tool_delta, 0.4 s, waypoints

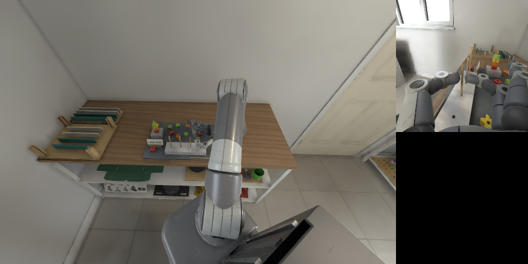R -26 661 527, -97 1 -25, -25 0 97, 9, tips 0 -16 157, 30 106 170, 0 16 160, -30 106 171. Base. Head -33 49. Camera 787, 0 75 66, 100 0 0

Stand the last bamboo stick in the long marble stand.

R564502496549474493505t500497500i500518487m500501500r500518487 B500500500 E500500
